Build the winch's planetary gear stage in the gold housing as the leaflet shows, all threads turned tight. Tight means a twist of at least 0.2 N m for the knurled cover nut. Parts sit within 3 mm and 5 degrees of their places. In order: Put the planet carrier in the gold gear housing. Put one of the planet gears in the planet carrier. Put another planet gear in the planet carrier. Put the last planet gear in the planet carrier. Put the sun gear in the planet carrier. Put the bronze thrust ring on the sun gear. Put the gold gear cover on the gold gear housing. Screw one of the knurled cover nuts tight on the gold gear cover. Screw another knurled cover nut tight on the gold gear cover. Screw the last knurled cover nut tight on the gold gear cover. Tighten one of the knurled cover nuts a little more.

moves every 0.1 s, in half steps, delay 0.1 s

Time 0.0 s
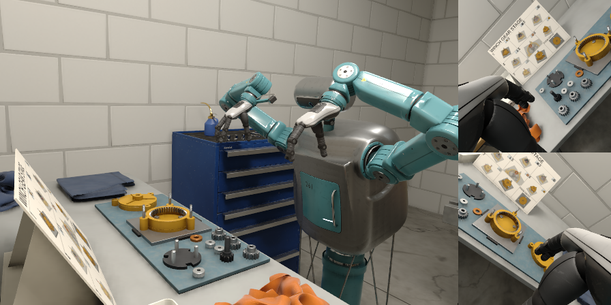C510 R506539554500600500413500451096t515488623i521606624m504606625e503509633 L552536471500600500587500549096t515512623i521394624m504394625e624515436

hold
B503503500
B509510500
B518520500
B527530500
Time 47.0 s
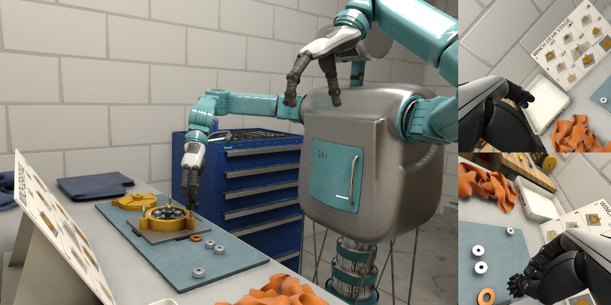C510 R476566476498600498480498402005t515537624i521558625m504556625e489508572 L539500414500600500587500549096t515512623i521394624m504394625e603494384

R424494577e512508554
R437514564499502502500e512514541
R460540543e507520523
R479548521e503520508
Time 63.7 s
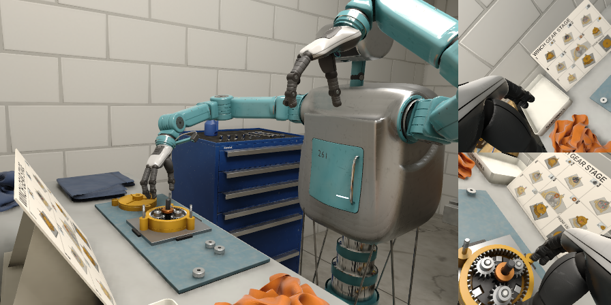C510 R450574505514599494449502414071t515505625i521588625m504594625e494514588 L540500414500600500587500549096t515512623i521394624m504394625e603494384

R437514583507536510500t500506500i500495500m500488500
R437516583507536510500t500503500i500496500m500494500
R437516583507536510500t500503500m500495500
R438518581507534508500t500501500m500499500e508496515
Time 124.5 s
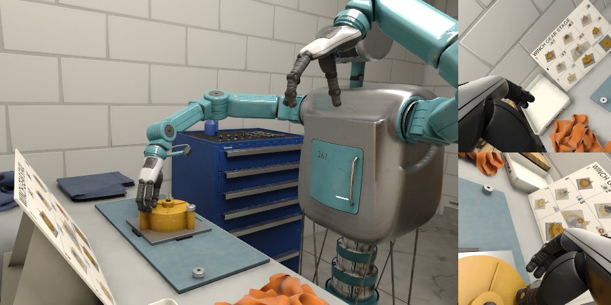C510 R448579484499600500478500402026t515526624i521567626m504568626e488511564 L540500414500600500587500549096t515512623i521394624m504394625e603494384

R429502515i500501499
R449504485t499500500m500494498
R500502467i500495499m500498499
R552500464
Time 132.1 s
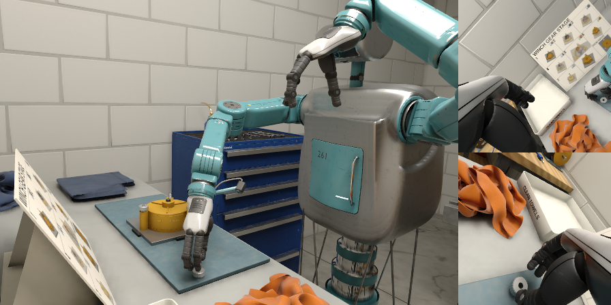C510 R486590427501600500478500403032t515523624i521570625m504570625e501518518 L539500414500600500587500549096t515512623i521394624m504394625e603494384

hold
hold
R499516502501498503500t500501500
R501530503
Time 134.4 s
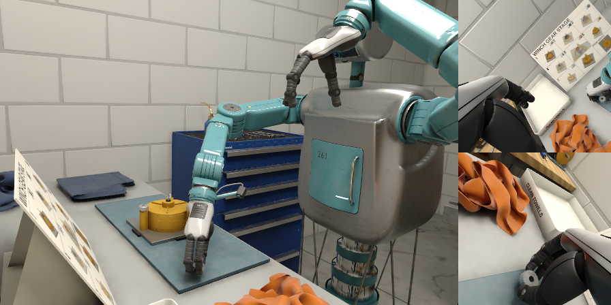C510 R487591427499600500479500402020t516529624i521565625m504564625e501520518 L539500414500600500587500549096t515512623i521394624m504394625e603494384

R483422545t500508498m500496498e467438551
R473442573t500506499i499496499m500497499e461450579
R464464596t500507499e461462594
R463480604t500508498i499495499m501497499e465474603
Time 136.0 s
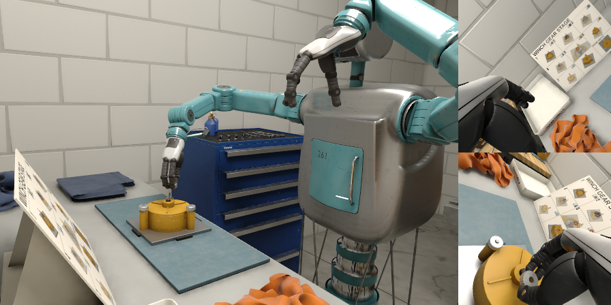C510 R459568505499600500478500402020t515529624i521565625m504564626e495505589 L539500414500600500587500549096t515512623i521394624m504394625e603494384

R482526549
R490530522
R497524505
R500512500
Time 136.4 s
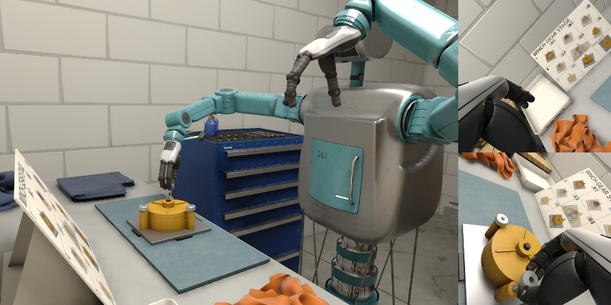C510 R456573514500600500478500402020t515529624i521565625m504564626e498508596 L539500414500600500587500549096t515512623i521394624m504394625e603494384

hold
hold
hold
R500502500499500502500
R500504500
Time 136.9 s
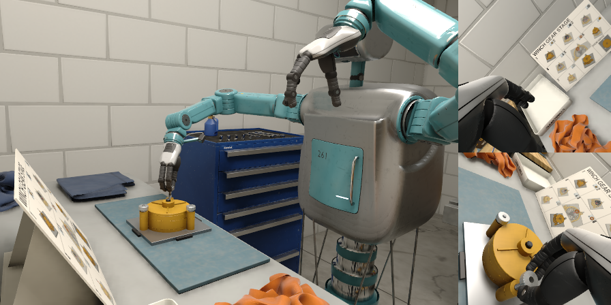C510 R456574514499600500478500402020t515529624i521565625m504564626e497508596 L539500414500600500587500549096t515512623i521394624m504394625e603494384

R501508503499500502500
R502510501
R500510500
R501510498
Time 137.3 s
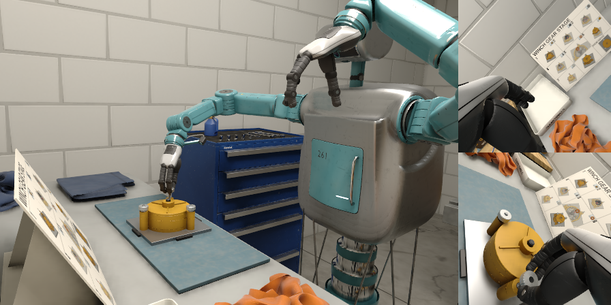C510 R456576514498600500478499402020t515529624i521565625m504564626e498509596 L539500414500600500587500549096t515512623i521394624m504394625e603494384

R500510500
R500510500
R500510500
R500508500
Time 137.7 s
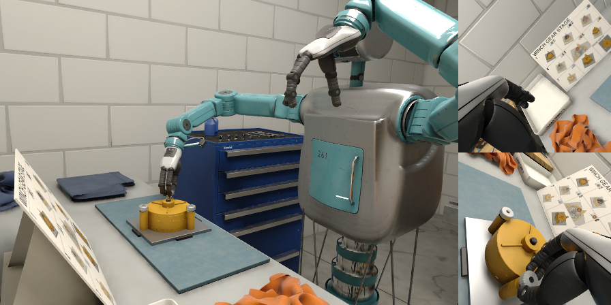C510 R456578514498600500478499402020t515529624i521565625m504564626e497510596 L539500414500600500587500549096t515512623i521394624m504394625e603494384

R500506500
hold
hold
R488502497501500498500t500503499i500498499m500499499
R477502494500500496500t500501500i500501500m500500501
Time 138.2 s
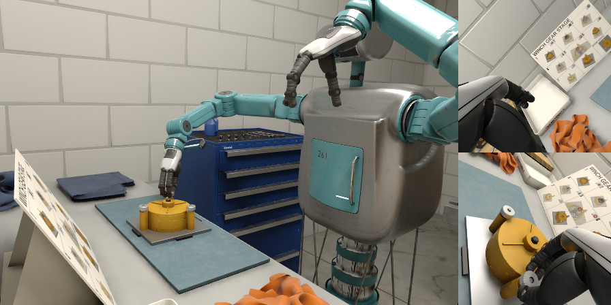C510 R456579514498600500478499402020t515528624i521565625m504563625e497511595 L540500414500600500587500549096t515512623i521394624m504394625e603494384

R470502493t499500500m500502500
R479500488t499500499i500502500m500503500
R519498482i500501500e499486497
R560498484i500499500
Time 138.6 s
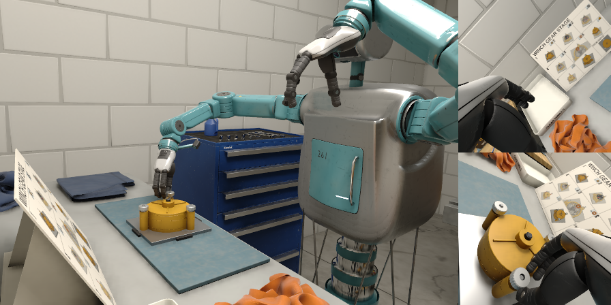C510 R451579513500600500478500402025t515525624i521566625m504564625e495511592 L539500414500600500587500549096t515512623i521394624m504394625e603494384

R562500504t504505500i500499500
R534498527t506509500
R476502537t502504500i500501500m500502500
R432502528t500501500i500501501
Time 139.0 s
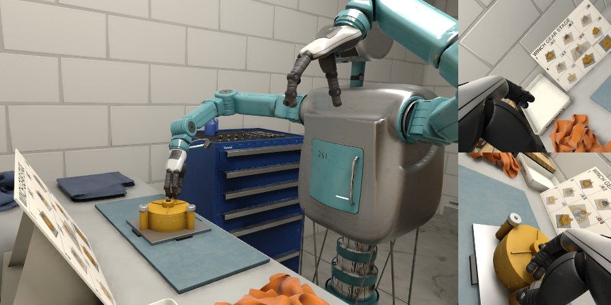C510 R461579514500600500478500402024t515526624i521565625m504566625e498509597 L540500414500600500587500549096t515512623i521394624m504394625e603494384

R436504501t499499500
R470504475
R526500463i500497499
R563498474i500500499e505480509
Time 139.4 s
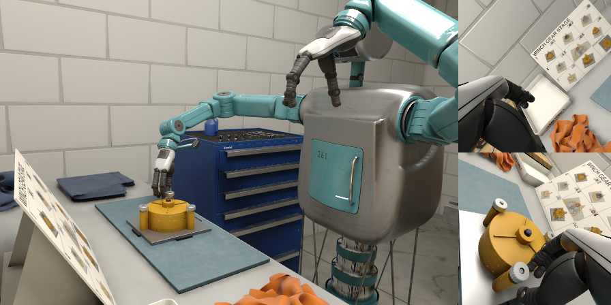C510 R451579514500600499479500402025t515527624i521567626m504568625e496511592 L539500414500600500587500549096t515512623i521394624m504394625e603494384

R565498503i500501500
R535498525t507507500
R474502537
R432502528t501501500
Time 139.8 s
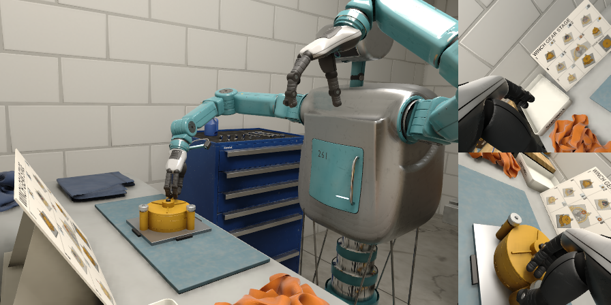C510 R461579514500600500478500402027t515526624i521567625m504568625e498509597 L540500414500600500587500549096t515512623i521394624m504394625e603494384

R436502499m500495499
R471502473t499500500i499495499
R526500463m500499500
R563500474i500499500e506482511
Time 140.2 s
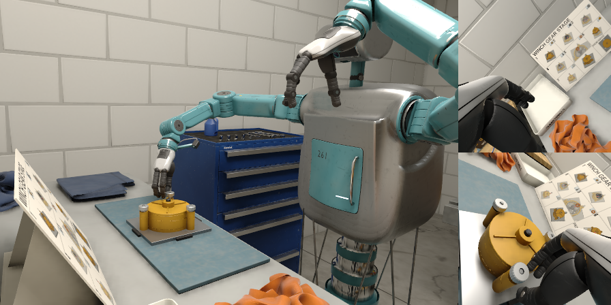C510 R451579514500600499479500402026t516527624i521568625m504567625e496511592 L539500414500600500587500549096t515512623i521394624m504394625e603494384

R563500503e512484526
R534500527t507507499
R476500537
R433500526t501501500
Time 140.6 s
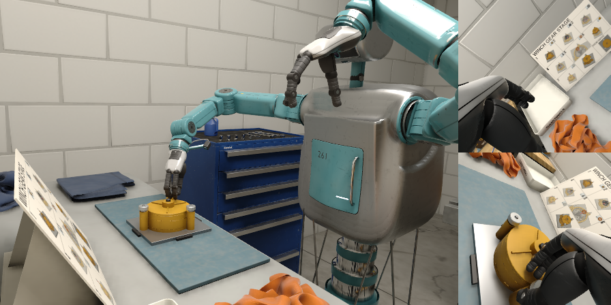C510 R461579514500600500478500402026t515526624i521567625m504567625e498508597 L540500414500600500587500549096t515512623i521394624m504394625e603494384

R436502499
R471504473m500497499
R526500463t499500500
R562500476
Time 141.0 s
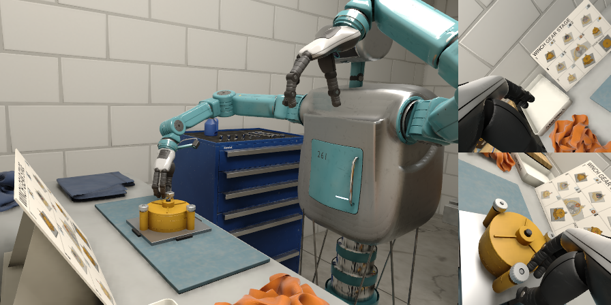C510 R451579514500600499479500402026t516527624i521568626m504567626e496510592 L539500414500600500587500549096t515512623i521394624m504394625e603494384

R563500503e515482529
R535498525t506507500
R475500535
R432502528t501501500
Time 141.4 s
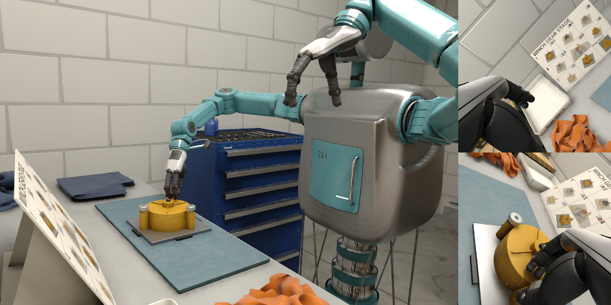C510 R461579514500600500478499402026t515526624i521567626m504567625e498508596 L540500414500600500587500549096t515512623i521394624m504394625e603494384

R436504501
R471504473
R526500463t500499500
R563498474
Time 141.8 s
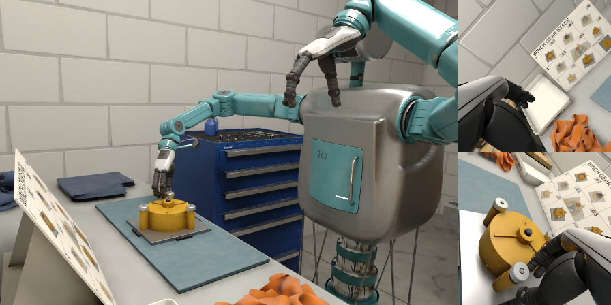C510 R451580514500600499479500402025t516527624i521568626m504567625e495510592 L539500414500600500587500549096t515512623i521394624m504394625e603494384

R563498503
R534498527t506507499e516492532
R476502537t502503500
R433502526t500501500
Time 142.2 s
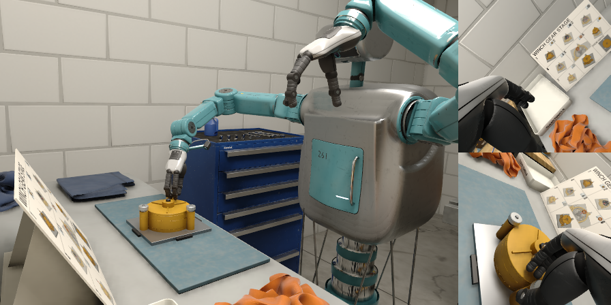C510 R461579514500600500478500402027t515525624i521567626m504567625e498508597 L540500414500600500587500549096t515512623i521394624m504394625e603494384

R434502500
R470502475
R526500463
R563500474
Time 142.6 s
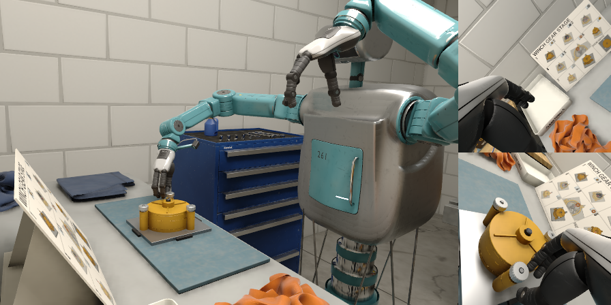C510 R451579514500600499479500402026t515526625i521568626m504567625e495510592 L539500414500600500587500549096t515512623i521394624m504394625e603494384

R563500503e515484529
R535498525t506507499
R475500535
R432502528t500501500
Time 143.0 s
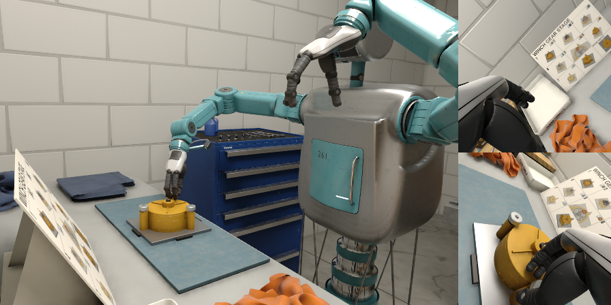C510 R461579514500600500478499402027t515526624i521567626m504567625e498507596 L540500414500600500587500549096t515512623i521394624m504394625e603494384

R436504501
R471504473
R526500463
R563498474e504478506
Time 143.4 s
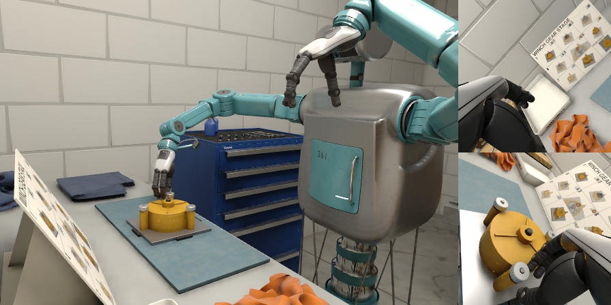C510 R451580513500600500478500402026t515526624i521567626m504567625e495509592 L539500414500600500587500549096t515512623i521394624m504394625e603494384

R563498503
R535498525t507507499
R476502537t502503500
R436502530
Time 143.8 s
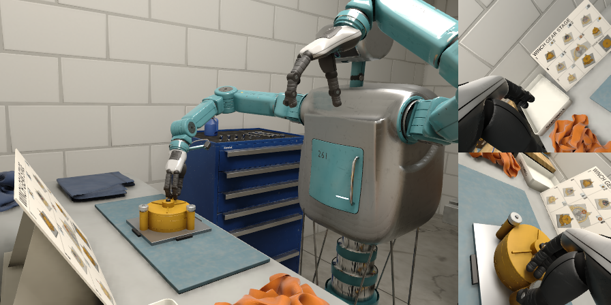C510 R461579514500600500478500402026t515526624i521567626m504567625e498507596 L540500414500600500587500549096t515512623i521394624m504394625e603494384

R456504504
R503506484
R519502482i500495499
hold
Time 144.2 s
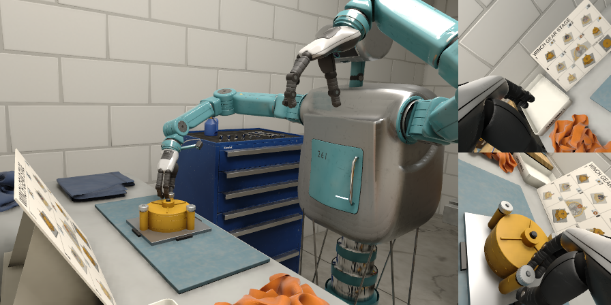C510 R455580515500600500478500402026t515527625i521569626m504567625e497509594 L539500414500600500587500549096t515512623i521394624m504394625e603494384

R501500498i500499500
Ri500501500
Rt500500499
R488500497
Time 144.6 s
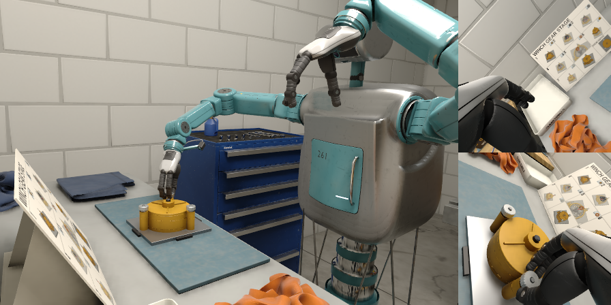C510 R456580514500600500478500402025t515526625i521567625m504567625e497508594 L539500414500600500587500549096t515512623i521394624m504394625e603494384

R467498491t499500499
R483498485t499500500
R533498480t499502500e498482495
R561498493e509476518
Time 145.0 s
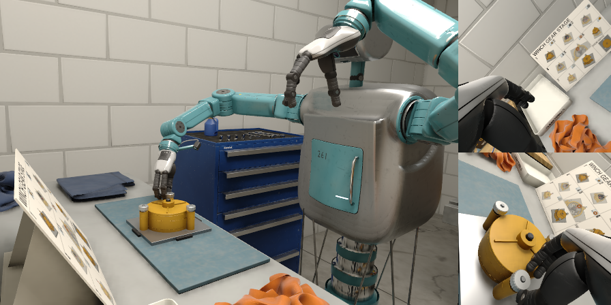C510 R453580512500600500478500402030t512522624i521567625m504567625e495509591 L539500414500600500587500549096t515512623i521394624m504394625e603494384

R554498516t505507500e517490534
R505500533t504507499
R446502535t501502500
R430502514
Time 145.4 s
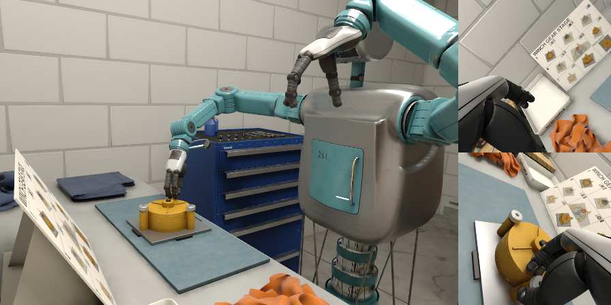C510 R459579515500600499479499402027t515527624i521567625m505571626e498507596 L540500414500600500587500549096t515512623i521394624m504394625e603494384

R452502484
R500502467t500499500i499495499
R549498465
R565498488i500499500e509478518
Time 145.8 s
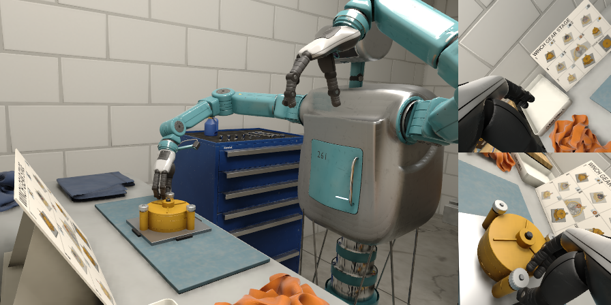C510 R453580513500600500478500402028t512524625i521567625m504567625e495509591 L539500414500600500587500549096t515512623i521394624m504394625e603494384

R554500516t506506500
R505500533t504506499i500501500
R448502536t501502500
R430502514
